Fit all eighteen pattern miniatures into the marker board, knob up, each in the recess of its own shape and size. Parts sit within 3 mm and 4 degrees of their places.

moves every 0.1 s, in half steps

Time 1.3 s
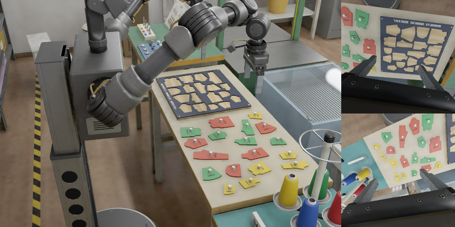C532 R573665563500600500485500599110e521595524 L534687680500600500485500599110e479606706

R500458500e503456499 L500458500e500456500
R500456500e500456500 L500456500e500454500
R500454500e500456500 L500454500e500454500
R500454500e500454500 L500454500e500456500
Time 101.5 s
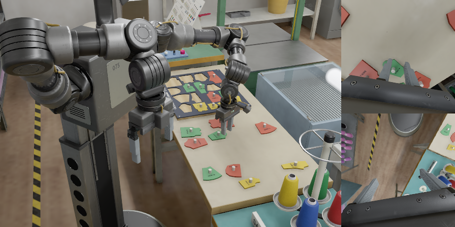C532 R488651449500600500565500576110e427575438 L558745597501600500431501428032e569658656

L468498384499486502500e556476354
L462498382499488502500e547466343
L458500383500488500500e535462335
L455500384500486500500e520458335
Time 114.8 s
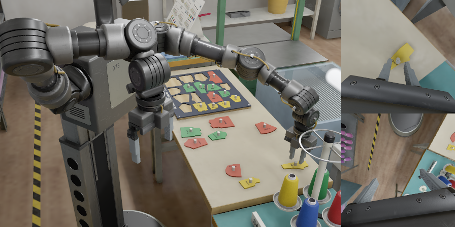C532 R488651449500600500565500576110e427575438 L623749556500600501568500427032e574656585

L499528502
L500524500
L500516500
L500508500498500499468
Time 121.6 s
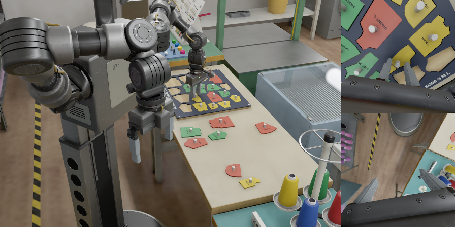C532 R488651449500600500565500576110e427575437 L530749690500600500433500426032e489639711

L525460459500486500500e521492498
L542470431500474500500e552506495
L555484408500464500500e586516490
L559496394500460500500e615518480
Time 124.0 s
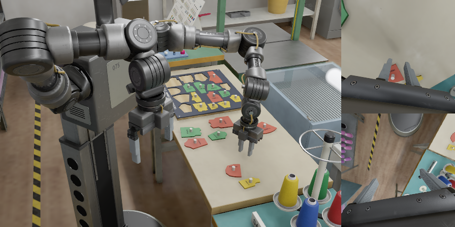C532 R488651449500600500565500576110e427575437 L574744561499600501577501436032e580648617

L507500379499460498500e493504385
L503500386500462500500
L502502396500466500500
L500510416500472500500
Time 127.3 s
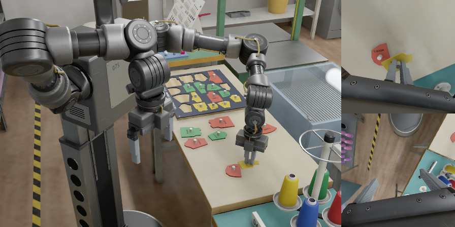C532 R488651449500600500565500576110e427575437 L574743549500600500587499451011e579648604

L498500625502530501500
L499500621500530500500
L499500621500532500500
L499500623502532501500
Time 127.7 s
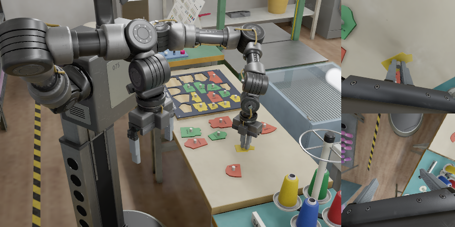C532 R488651449500600500565500576110e427575437 L574743573500600500575499434011e579647628

L499500623502530501500e478484615
L499500621499530502500
L497500620499530502500
L499500623500530500500
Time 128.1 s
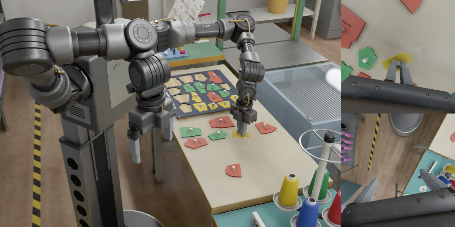C532 R488651449500600500565500576110e427575437 L574743597500600500559500419011e573645651

L499498623501532498500
L499498623500532500500
L497500622502532501500
L499500623502530501500
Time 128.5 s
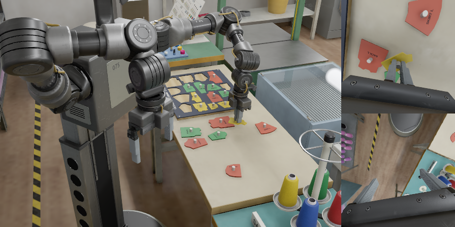C532 R488651449500600500565500576110e427575437 L574743622500600500540500408011e561644673

L499500621500530500500
L499500623500532500500
L499500623501532498500
L499500621501532498500
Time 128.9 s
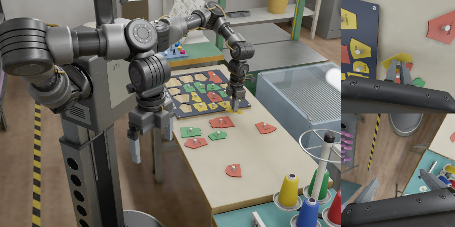C532 R488651449500600500565500576110e427575437 L573743646500600500520500402011e544643690

L499500621500530500500
L499500623502530501500e424502544
L499500623502532501500
L497500620500532500500
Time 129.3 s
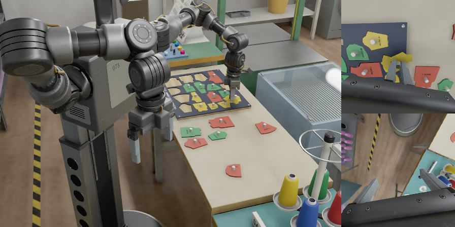C532 R488651449500600500565500576110e427575437 L573743670500600500499500400011e530643700

L499500623500532500500
L499500621501532498500
L499498621501532498500e469498514
L499498621502530499500e479496508
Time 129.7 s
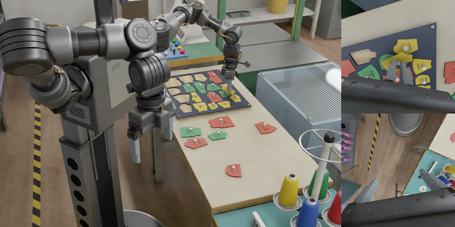C532 R488651449500600500565500576110e427575437 L573743695500600500478499403011e521642704

L498502610502528501500e494498500
L498508598502526501500
L500514575500520500500
L500520554501514498500
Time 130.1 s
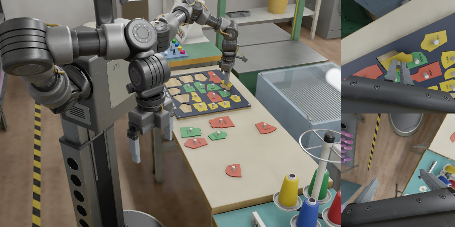C532 R488651449500600500565500576110e427575437 L573744713500600500463500407011e522642703

L501520532501508498500
L500518515
L501512504500502500500
L500506500
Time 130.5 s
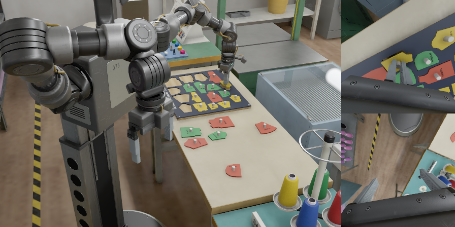C532 R488651449500600500565500576110e427575437 L573748719500600500458500409011e524642702

hold
L498500499
hold
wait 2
L498506499
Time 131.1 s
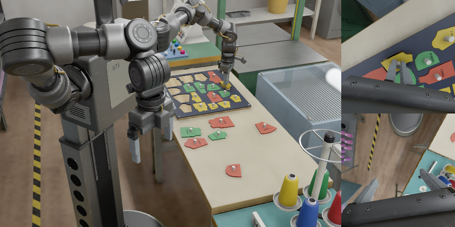C532 R488651449500600500565500576110e427575437 L573748719500600500458500409011e525642702

L498514499
L500516500
L502512501
L500510500
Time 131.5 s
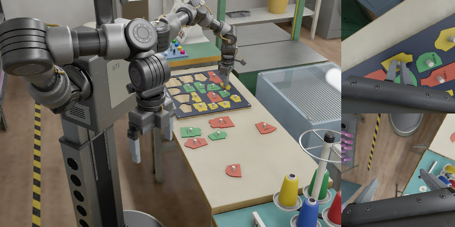C532 R488651449500600500565500576110e427575437 L573751719500600500458500409011e526643701

L501510498
hold
L500502500
hold
hold
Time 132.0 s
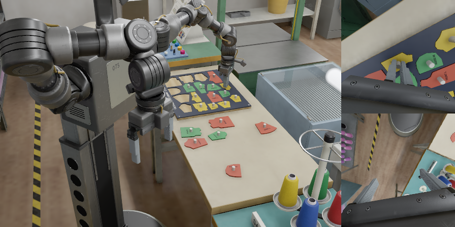C532 R488651449500600500565500576110e427575437 L573752719500600500458500409011e527643701

L500502500500500500521
hold
hold
hold
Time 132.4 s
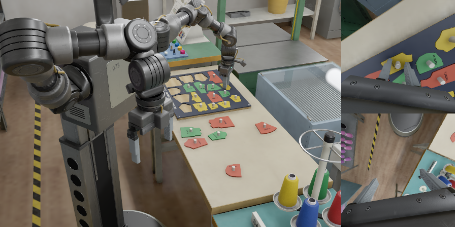C532 R488651449500600500565500576110e427575437 L573752719500600500458500409032e527643701

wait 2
L500496500
L499486502
L498472493
L497458476
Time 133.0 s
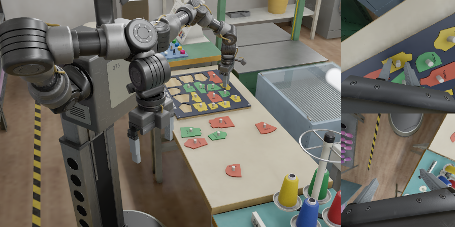C532 R488651449500600500565500576110e427575438 L573750718500600500458500409032e525642702

L495456453
L493468427e471498514
L492482410e478506510
L492492400
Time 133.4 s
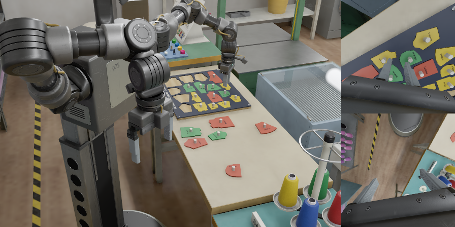C532 R488651449500600500565500576110e427575438 L571743706500600500458500409032e519642704

L491498405
L492500416
L493500433
L495500453
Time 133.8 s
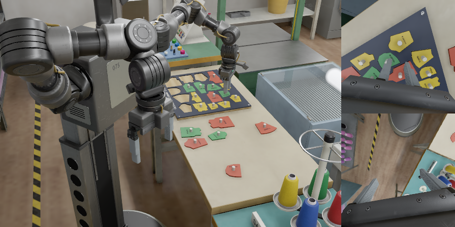C532 R488651449500600500565500576110e427575437 L570743689500600500458500409032e520642704

L497500474
hold
hold
hold
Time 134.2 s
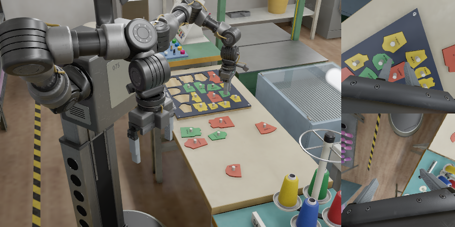C532 R488651449500600500565500576110e427575437 L570743685500600500458500409032e521642704

B500500504
B500500514
B500500530
R501500503 L497502501500498500500 B500500545
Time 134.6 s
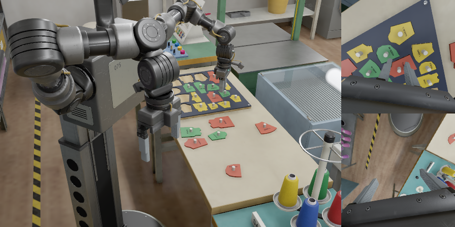C532 R495651452500600500560500580110e432575437 L562742693500600500463500407032e515642707

R502498505 L499502504 B500500556
L499502504 B500500565
L498500504 B500500570
R500500500 B500500571
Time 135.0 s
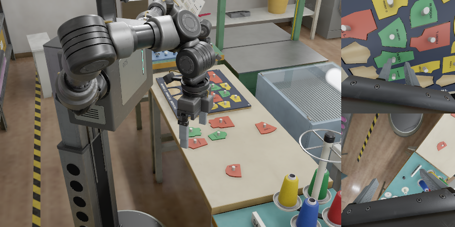C532 R515651465500600500545500589110e458575439 L539743713500600500480500402032e488642720

B500500569
B500500563
B500500553
B500500541
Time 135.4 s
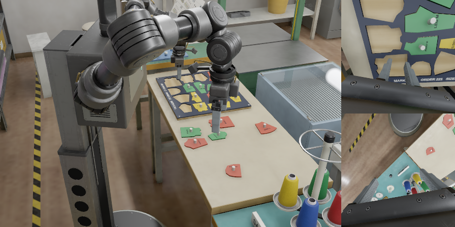C532 R534651482500600500527500596110e483575446 L510743731500600500500500400032e458641727

L501498496 B500500527
R498500496 B500500512
L504498496
R499502496
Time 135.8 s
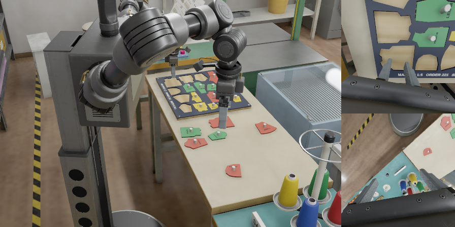C532 R538651487500600500522500597110e489575448 L502743734500600500505500400032e450641728

hold
hold
hold
L505500491500496500500
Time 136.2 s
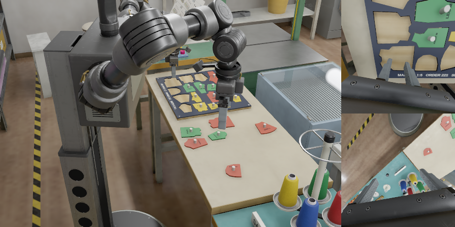C532 R538651487500600500522500597110e489575448 L502743734500600500505500400032e451642728

L512500479500492500500
L523500456500486500500
L534500436500478500500
L548500416500470500500
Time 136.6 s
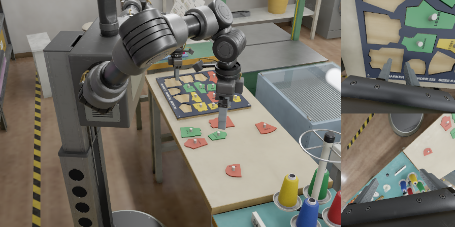C532 R538651487500600500523500597110e489575448 L507743724500600500517500401032e454642728

L556502401500464500500
L559502396500462500500
L559502393500460500500
L560500391500460500500
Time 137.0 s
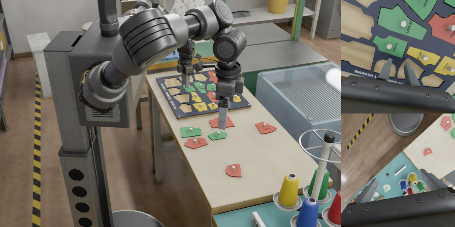C532 R538651487500600500523500597110e489575448 L519743703500600501542500409032e470643728

L559502393499460501500
L559502393500460500500
L560502391500460500500e618504464
L560500391499460499500e618504452
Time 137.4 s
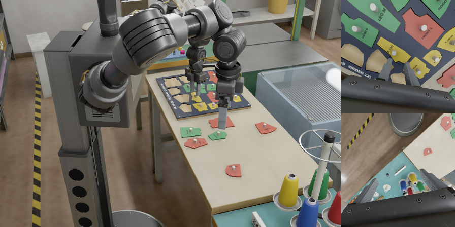C532 R538651487500600500523500597110e489575448 L531744682500600501564500423032e493645722

L562500393499460499500e616500445
L559502393500460500500e613506437
L559502393500460500500
L559502393499460501500
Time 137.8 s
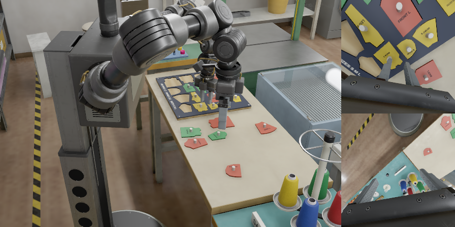C532 R538651487500600500523500597110e489575448 L543744660500600500583500444032e516646710

L559502393499460501500
L556502401500464500500
L549504411500468500500
L540512427499472499500
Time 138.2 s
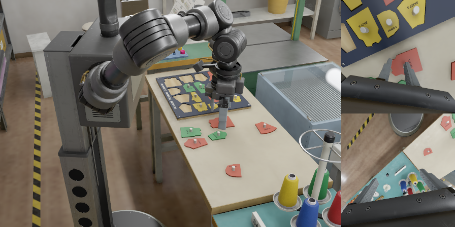C532 R538651487500600500523500597110e489575448 L553745643499600500593501463032e532649693

L529518444499478499500
L518520467500488500500
L510518484
L503512497500498500500
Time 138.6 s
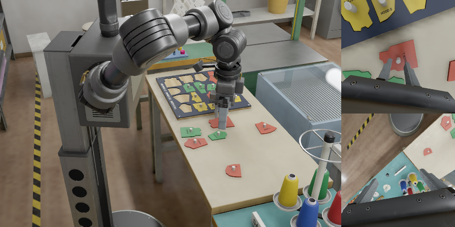C532 R538651487500600500522500597110e489575448 L557749635499600500596501473032e538652686

hold
hold
hold
L500510500e501498499
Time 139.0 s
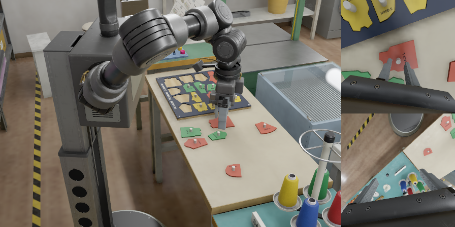C532 R538651487500600500523500597110e489575448 L557749635499600500596501473032e538652686

L500520500
L500526500
L500524500
L500516500500500497500
